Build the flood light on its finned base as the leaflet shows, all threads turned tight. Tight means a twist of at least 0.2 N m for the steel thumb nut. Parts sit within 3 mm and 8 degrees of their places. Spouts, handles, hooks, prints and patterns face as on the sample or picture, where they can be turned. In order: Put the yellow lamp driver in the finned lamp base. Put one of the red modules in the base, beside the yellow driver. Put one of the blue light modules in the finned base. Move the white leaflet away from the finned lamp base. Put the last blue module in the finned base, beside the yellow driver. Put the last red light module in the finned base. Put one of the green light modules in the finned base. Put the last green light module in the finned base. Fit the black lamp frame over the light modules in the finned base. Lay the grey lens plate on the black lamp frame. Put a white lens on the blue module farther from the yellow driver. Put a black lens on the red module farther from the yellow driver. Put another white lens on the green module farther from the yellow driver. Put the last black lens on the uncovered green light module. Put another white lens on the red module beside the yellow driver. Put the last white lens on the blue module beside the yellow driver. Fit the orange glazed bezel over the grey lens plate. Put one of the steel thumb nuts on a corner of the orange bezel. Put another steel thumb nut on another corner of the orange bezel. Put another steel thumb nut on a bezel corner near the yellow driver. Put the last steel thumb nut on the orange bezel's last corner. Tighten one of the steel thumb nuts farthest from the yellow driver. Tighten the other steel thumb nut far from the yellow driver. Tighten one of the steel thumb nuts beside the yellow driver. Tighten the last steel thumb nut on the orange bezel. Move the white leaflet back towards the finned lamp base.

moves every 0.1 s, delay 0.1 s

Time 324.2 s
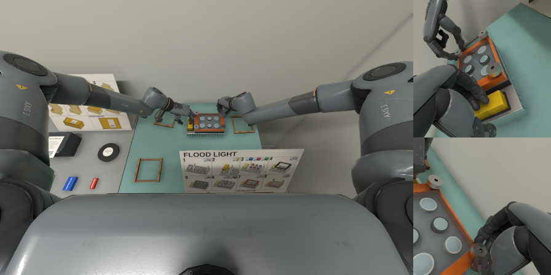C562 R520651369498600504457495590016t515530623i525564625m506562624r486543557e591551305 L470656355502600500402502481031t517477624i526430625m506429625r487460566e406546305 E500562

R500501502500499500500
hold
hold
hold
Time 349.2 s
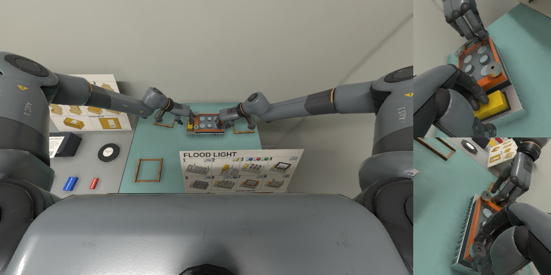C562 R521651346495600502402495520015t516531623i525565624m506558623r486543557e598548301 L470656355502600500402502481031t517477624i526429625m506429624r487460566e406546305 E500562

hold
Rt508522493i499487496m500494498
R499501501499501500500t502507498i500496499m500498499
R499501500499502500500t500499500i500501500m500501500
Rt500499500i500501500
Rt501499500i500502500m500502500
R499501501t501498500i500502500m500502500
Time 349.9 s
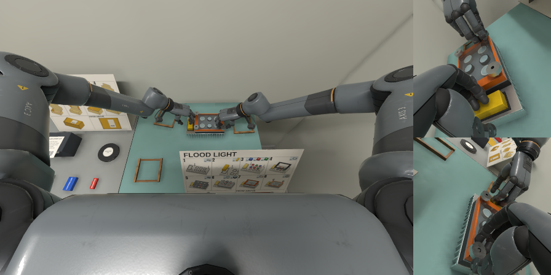C562 R521651346495600502402495521019t515528623i525567625m506560623r486543557e598548301 L470656355502600500402502481031t517477624i526429625m506429624r487460566e406546305 E500562

Ri500502500
hold
Ri500499500m500501500
Rt501500499i500497500m500501499
hold
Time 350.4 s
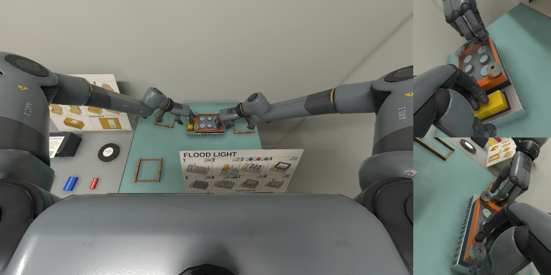C562 R521651346495600501402495521023t516526623i525568625m506563623r486543557e598548301 L470656355502600500402502481031t517477624i526429625m506429624r487460566e406546305 E500562

Rt501501499m500500499
hold
Rt501499501m500504502r500497510 Lt500502500i501494501m500499500
Ri500501500
Rt501498501i500503500m500506502 Li501493501
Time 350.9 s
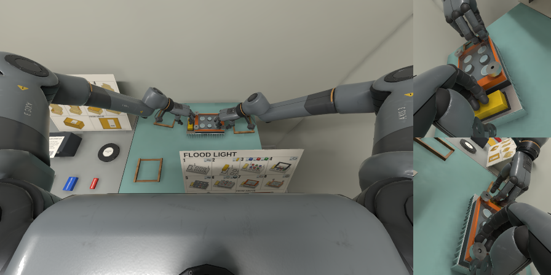C562 R521651346495600501402495521024t517525623i525566625m506565623r487541561e598548301 L470656355502600500402502481032t517477624i526429624m506429624r487460566e406546305 E500562

Ri500504500m500505501
Rt500498500
hold
R500499502
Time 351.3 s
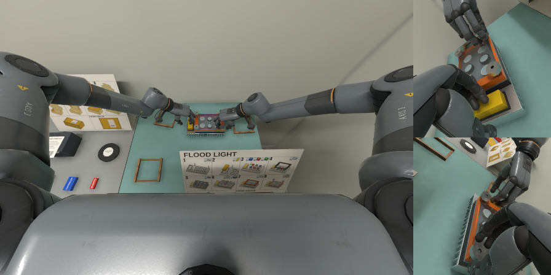C562 R521651346495600501402495521030t517524623i526570625m506570625r487540567e598548301 L470656355502600500402502481034t517479624i526428624m506428624r487460566e406547305 E500562

R500493501 Lm500499501
R501489504
R506491516499497498500 Li501493502
R512496525499496496500 L498508499
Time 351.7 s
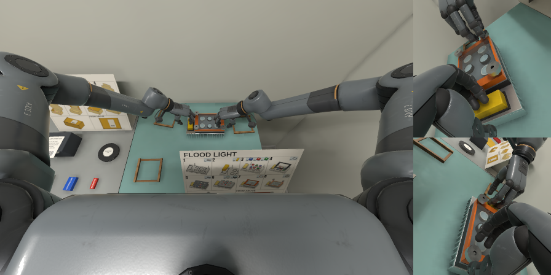C562 R521647347495600501402495521031t517523623i526570625m506571625r487540567e598546301 L470656356502600500402502481034t517479624i526428624m506428624r487460566e406547305 E500562

R511504526499496496500 L498497499
R508509520 L500486500500497502500
R504506510499499499500 L505479504500485501500i500500499
R502501501 L509479506500473501500i500505499
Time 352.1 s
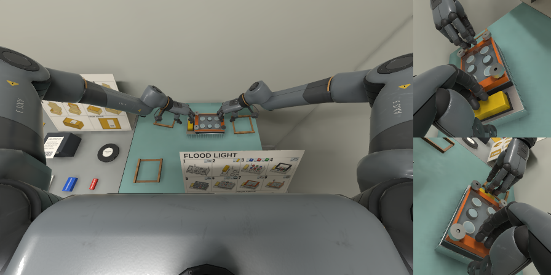C562 R526649356500600500401500516031t517523623i526570625m506571625r487540567e594545303 L470652354500600500403500476037t517479624i526422626m506427625r487460566e405543303 E500562

L513485509500466501500m500501499
L515491512500465500500i500504499
L516495514500464500500
L516498515500464500500
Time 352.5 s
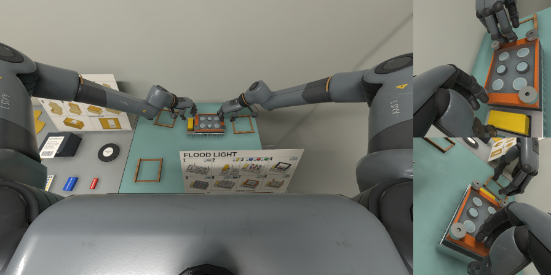C562 R526649356500600500401500516031t517523623i526570625m506571625r487540567e593545304 L476646360500600499427499432034t517479624i526428625m506428624r487460566e404539304 E500562

L517498515500465500500e518506511
L516497513500467501500e522504513
L514496510501473501500
L509499506501482501500
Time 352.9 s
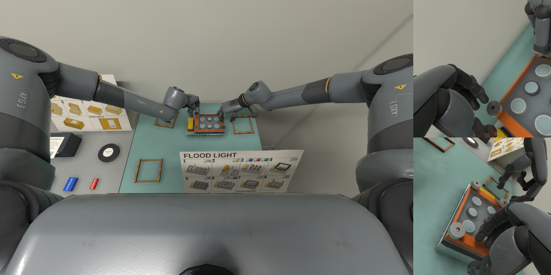C562 R526649356500600500401500516031t517523623i526570625m506571625r487540567e593546304 L483646366500600498469498405034t517479624i526428624m506428624r487460566e411541307 E500562

L504500504500491500500
hold
hold
hold
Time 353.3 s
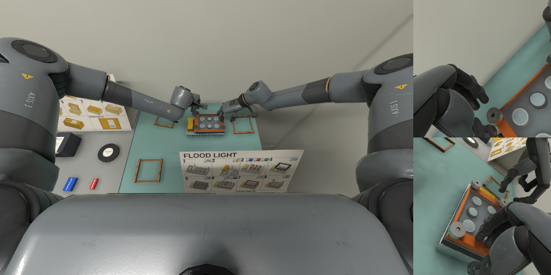C562 R526649356500600500401500516031t517523623i526570625m506571625r487540567e593546304 L484645367500600498481498402034t517479624i526428624m506428624r487460566e414543309 E500562

hold
hold
R500500499
R500499498
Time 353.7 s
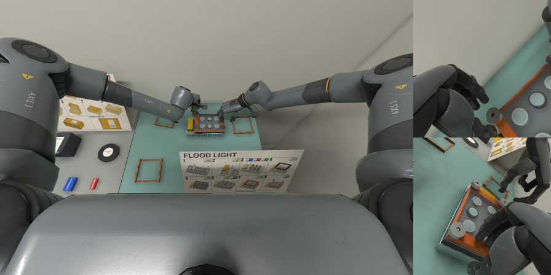C562 R526649356500600500401500516031t517523623i526570625m506571625r487540567e593546304 L484645367500600498481498402034t517479624i526428624m506428624r487460566e414543309 E500562

hold
hold
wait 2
R501503501
R502506501501499500500
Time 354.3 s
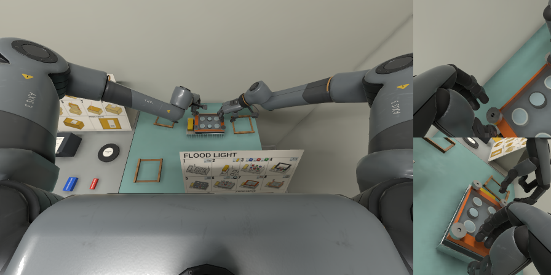C562 R526649355500600500401500516031t517523623i526570625m506571625r487540567e593545304 L484645367500600498481498402034t517479624i526428624m506428624r487460566e414543309 E500562

R502508500
R501508500
R501507500
R501509500i500501500 L500500500
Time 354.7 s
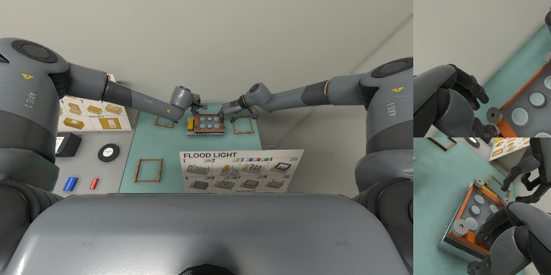C562 R526651356499600500401499515031t517523623i526570624m506571625r487540567e593548304 L484645367500600498481498402034t517479624i526428624m506428624r487460566e414543309 E500562

hold
R502510500i500502501m500501500
Ri500503501
Ri500504501
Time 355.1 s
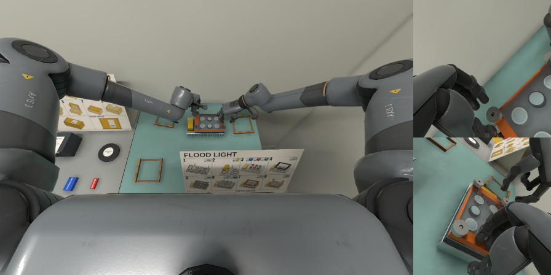C562 R526652357498600501401498515030t517523623i525568624m506569624r487540567e593549304 L484645367500600498481498402034t517479624i526428624m506428624r487460566e414543310 E500562

hold
Ri500505501
Ri500505502m500502501 L501502502
R503510500 L502507502501500500500
R503511500i500506502 L504514503502500500500
L504515503
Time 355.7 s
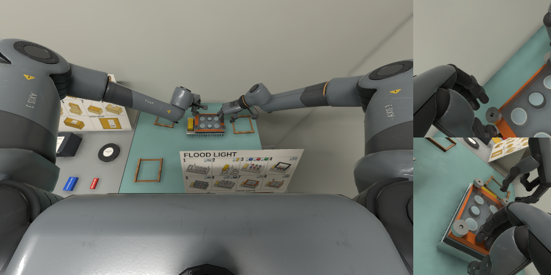C562 R526652357498600501401498515030t517523623i526569624m506570624r487540567e593549304 L485646368500600499481499402034t517479624i526428624m506428624r487460566e414544310 E500562

Ri501507502 L502513503
L501511503
L500511502
R502512500i501508502
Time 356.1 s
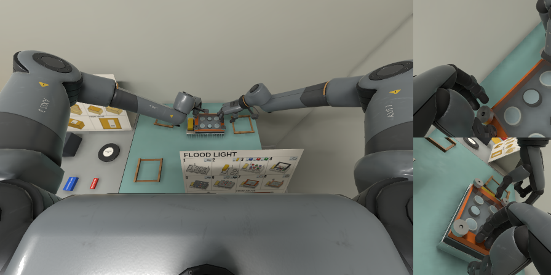C562 R526652357498600500401498515031t517523623i526569624m506571625r487540567e593549304 L486652368500600500481500402034t517479624i526428624m506428624r487460566e416549310 E500562

L499504502
hold
hold
Ri501509502 L500499507e502495501
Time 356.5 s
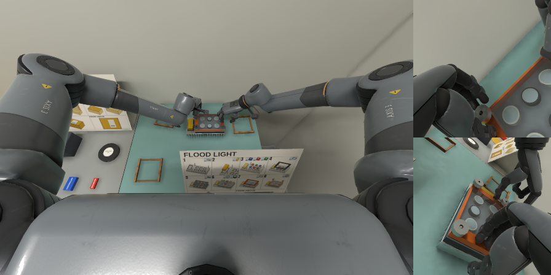C562 R526652357498600501401498515031t517523623i526569624m506571625r487540567e593549304 L486652368500600500481500402034t517479624i526428624m506428624r487460566e416550311 E500562

L499495511500500499500t501499500e504493503
L495496513t500499500e499495500
R502511500i501510502 L490499513t500499500
L492500517
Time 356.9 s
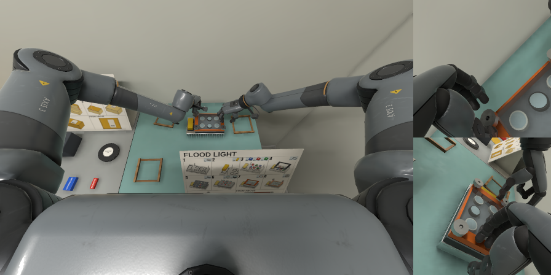C562 R526651357498600500401498515031t517523623i526569625m506571625r487540567e593549304 L484651371501600500481500402037t517481624i526428624m506428624r487460566e416548311 E500562

Ri501510501 L497501519t500495499
Rm500499499 L505501518t501493499
L513500515t502492499
Ri501511502m500499500 L517500508
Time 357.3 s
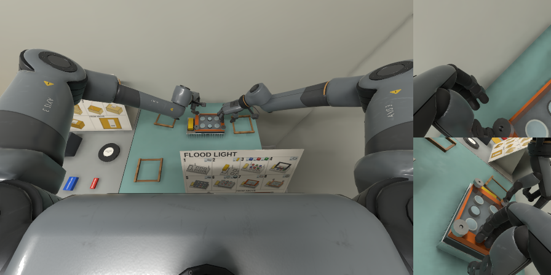C562 R526652357498600500401498515031t517523623i526569624m506571624r487540567e594549304 L484651378500600500481500402036t513481623i526428624m506428624r487460566e418549311 E500562

Ri501512502 L519501500t505495500
L516502492
Ri501513502 L511502487t504503501e504498502
L503503485t503505501e498497500
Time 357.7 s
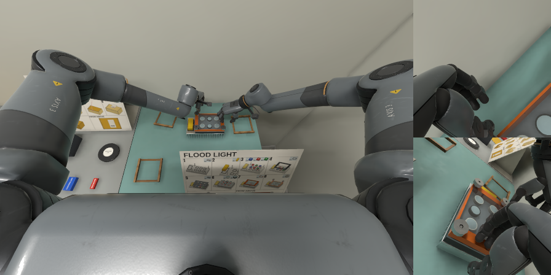C562 R526652357498600500401498515031t517523623i526570624m506570625r487540567e593549304 L490650377501600501481501402026t517471622i526428624m506428624r487460566e422550312 E500562

L496503485t501508501e492499498
L488503489t499510501e486498495
L483503495t497510501e486499495
R499511500 L481502504t496507501
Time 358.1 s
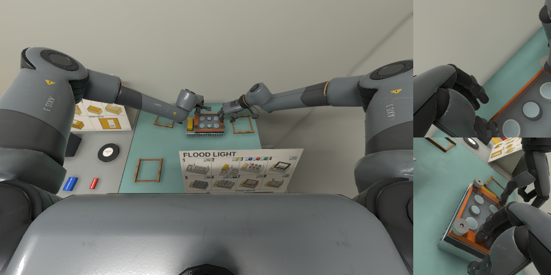C562 R526651357498600500401498515032t517523623i526571625m506570625r487540567e593549304 L488650371501600500481501402033t521478623i526428624m506428624r487460566e419548312 E500562

L483501511t496503501
L491501516t497500500
L498502518t498496500
R501511500 L506502516t499495500
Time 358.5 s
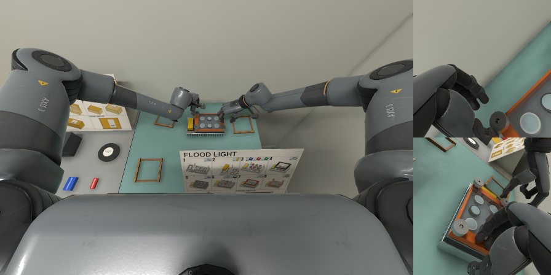C562 R526651357498600500401498515031t517523623i526569624m506570625r487540567e594549304 L483651375501600500481500402041t516486624i526428624m506428624r487460566e416548311 E500562

L512501514t501493500
Ri501513502 L517501508t503491499
L519501500t505492499
R502511500500501498500 L519501492t507495500e509499503
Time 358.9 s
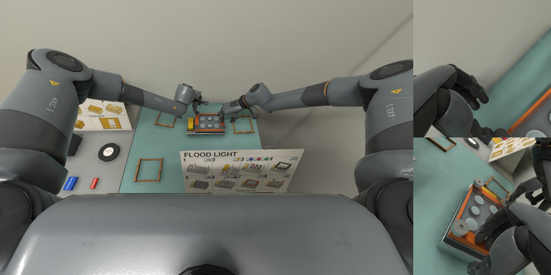C562 R526651357498600500401498515030t517523623i526569624m506570625r487540567e594549304 L487651379500600501481501402033t511477623i526428624m506428624r487460566e421549312 E500562

Ri501515502 L515502486t507501501
L504503484t505505501
R500511500 L494504484t503507501
L487503490t500507501
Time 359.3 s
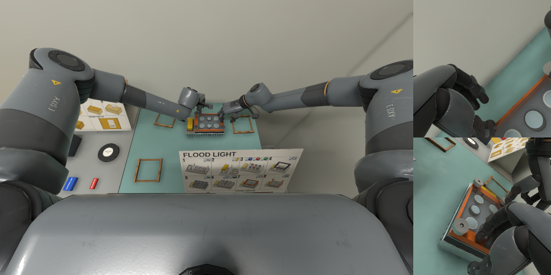C562 R526651357498600500401498515032t517523623i526572625m506570625r487540567e593549304 L490650373500600501481501402029t520473623i526428624m506428624r487460566e421549313 E500562

L484503496t498507501
R499511500 L482502504t496506501
Ri501511501 L483502510t495503500
L488502516t495499499
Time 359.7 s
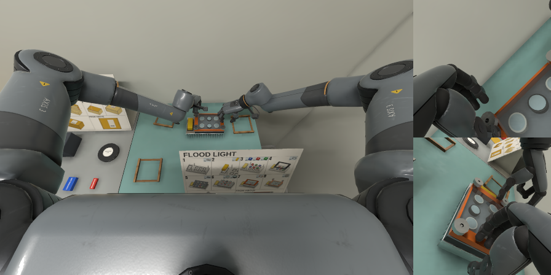C562 R526651357498600501401498515032t517523623i526572625m506570625r487540567e593549304 L484651372501600500481501402039t521483624i526428624m506428624r487460566e416549311 E500562

Ri501511501 L495502519t496496499e507498503
R500511500 L506501518t498494499
L513501514t500493500
Rm500501500 L517502506
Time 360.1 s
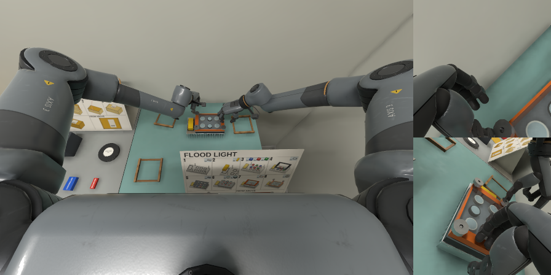C562 R526651357498600500401498515031t517523623i526570624m506570624r487540567e594549304 L484651378500600500481500402037t513482623i526428624m506428624r487460566e419548311 E500562

L519501500t504495500
R501511500i501513502 L517501493t506498500
L514502487t507502501
L505503484t505506501
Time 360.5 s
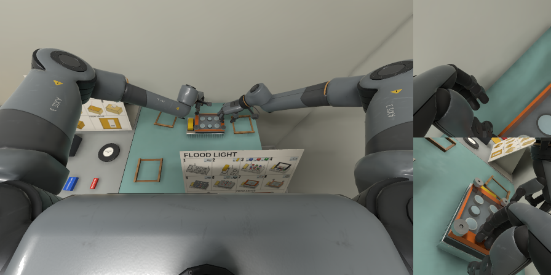C562 R526651357498600500401498515031t517523623i526570624m506571624r487540567e594549304 L490650377500600501481501402027t515471622i526428624m506428624r487460566e422549313 E500562

R500511500i501513502 L495504484t503509502e492497498
L487503489t501510501e488494496
L482503495t498510501e486497495
Ri501511501 L482502504t496507501
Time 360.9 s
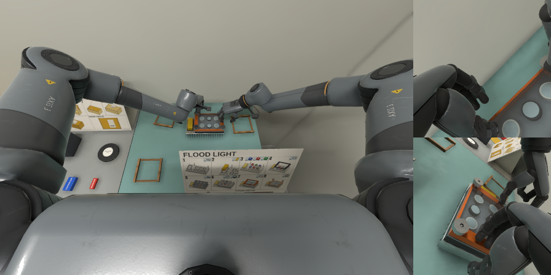C562 R526651357498600500401498515032t517523623i526572625m506571624r487540567e593549304 L488651371501600501481501402034t521479624i526428624m506428624r487460566e419548312 E500562

L484502510
R499511500 L490502515t497499500
R500511500 L497502518t497496499
Ri501512502 L506502517t498495499
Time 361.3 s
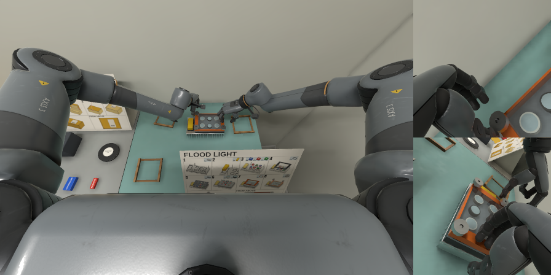C562 R526651357498600500401498515031t517523623i526570624m506571624r487540567e594549304 L482651375500600500481500402041t516485624i526428624m506428624r487460566e416548311 E500562

L512501514t500493499
L516501507t503491500
Ri501513502 L519501500t505492500
R502511500 L519501492t508495500e509499503
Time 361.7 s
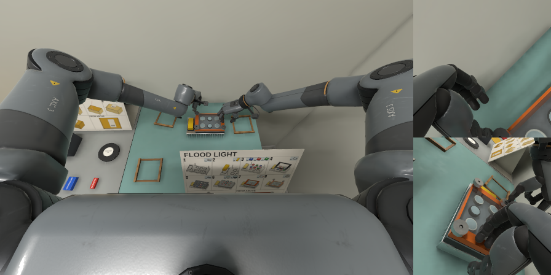C562 R526651357498600500401498515031t517523623i526569624m506571624r487540567e594549304 L486651379500600501481501402033t511478623i526428624m506428624r487460566e421549312 E500562

Ri501515502 L515502486
L505503484t506505501
R500511500 L495504484t503507501
L487503489t501509502
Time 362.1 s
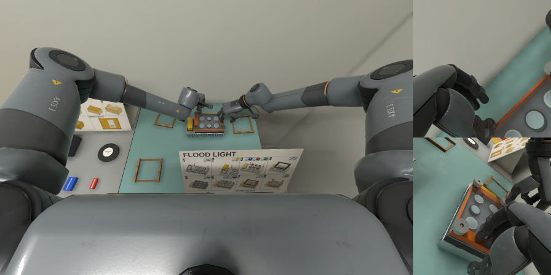C562 R526651357498600500401498515033t517523623i526572625m506571624r487540567e593549304 L490651373500600501481501402026t520471622i526428624m506428624r487460566e421549313 E500562

L484503493t498509502
R499511500i501511501 L486504493502500500500t496508501
L491505492505500499500t495505500
Ri501510501 L497503495t496501499
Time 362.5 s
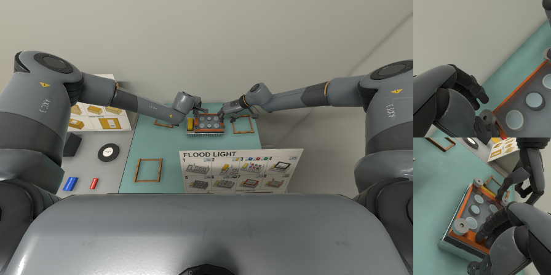C562 R526651357498600500401498515032t517523623i526572625m506571624r487540567e593549304 L485651369501600503481503402036t520481624i526428624m506428624r487460566e416549311 E500562

R499511500i501511502 L499502499t498498499
R500511500 L502502501t499497500
R501511500 L501502502
L500501503
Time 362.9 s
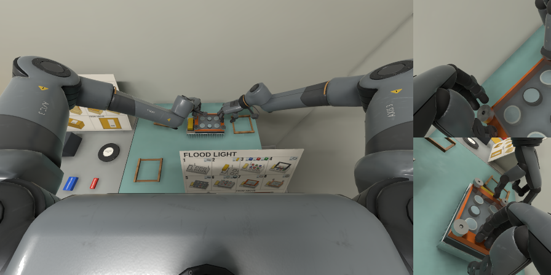C562 R526651357498600500401498515031t517523623i526570625m506571624r487540567e593549304 L485652368502600505481505402035t517480623i526428624m506428624r487460566e414551309 E500562

L501500507497500501500
L502500511495500502500e514489507
L497500513496500501500
Ri501513501 L490500514
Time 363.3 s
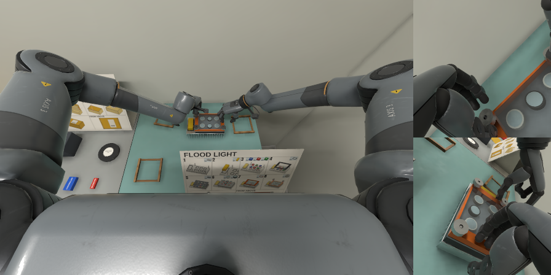C562 R526651357498600500401498515031t517523623i526570625m506571624r487540567e594549304 L486651370500600501481501402035t517480624i526428624m506428624r487460566e417549311 E500562

L489501517t499497499
L495501520t499494499
L504501520t500492499
L513501516t501491499
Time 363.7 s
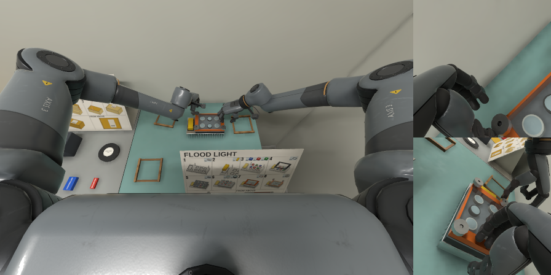C562 R526652357498600500401498515031t517523623i526570624m506571624r487540567e594549304 L483651376500600500481500402039t515483624i526428624m506428624r487460566e418548311 E500562

L519501508t503492499
L520501499t504494499e514501505
Ri501513502 L517501492t505499500
L510502487t504502501
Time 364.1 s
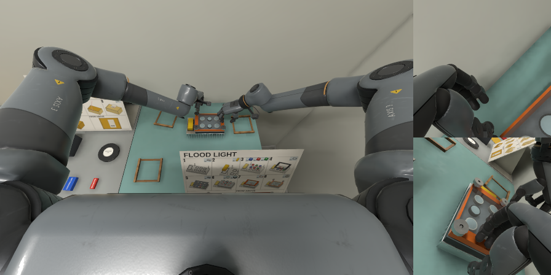C562 R526651357498600500401498515032t517523623i526570624m506571624r487540567e593549304 L489651378500600500481500402029t516473622i526428624m506428624r487460566e423549313 E500562

Ri501513502 L502502486t500504501
L494503486t499505501
L488502491
L484502496
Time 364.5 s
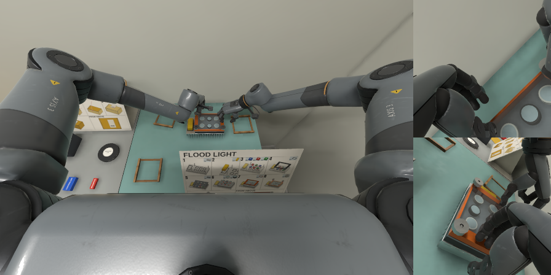C562 R526651357498600500401498515032t517523623i526571625m506571624r487540567e593549304 L490651371500600501481501402032t518477623i526428624m506428624r487460566e421549312 E500562

Ri501512502 L482502504t498502500
L483502511t497501500e496495499
Ri501511502 L489501518t497499500e503497502
L497501521t498496499e506499502
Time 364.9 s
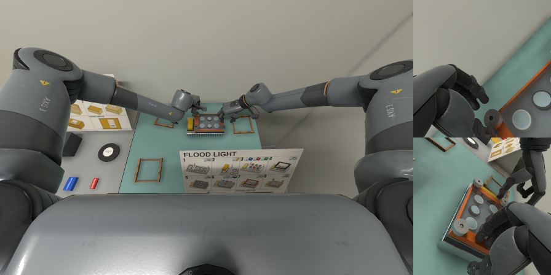C562 R526651357498600501401498515032t517523623i526571625m506571624r487540567e594549304 L483651373500600500481500402038t516483624i526428624m506428624r487460566e417548311 E500562

L507501519
L513501515t502494499
L517502507t503496500
Ri501514501 L520502499
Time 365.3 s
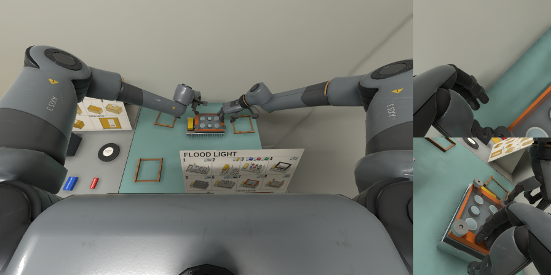C562 R526651357498600500401498515031t517523623i526569625m506571624r487540567e594548304 L485651379500600501481500402034t512478623i526428624m506428624r487460566e421548312 E500562

L518502491t506499501
L512502486t505503501
L503503484
L494503485t501505501e492496498
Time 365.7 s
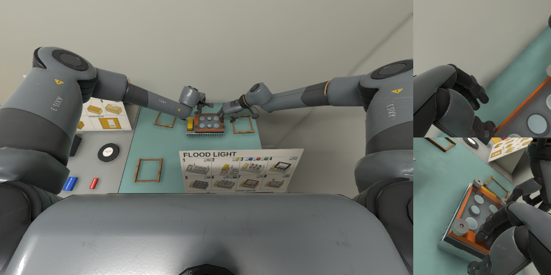C562 R526651357498600500401498515032t517523623i526571625m506571624r487540567e593548304 L491651374500600500481500402030t518475623i526428624m506428624r487460566e423549313 E500562

L487502491t499503500e488495496
L485502495t498503500e486498495
L488504494502500500500t497502500e487503495
L493504493505500499500t496501500
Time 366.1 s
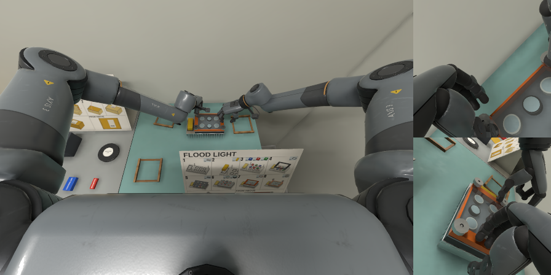C562 R526651357498600500401498515032t517523623i526571625m506571624r487540567e593549304 L486651370500600501481501402035t519479624i526428624m506428624r487460566e418548312 E500562

L498503496t498500500
Ri501511502 Lt500499500
hold
L500502502
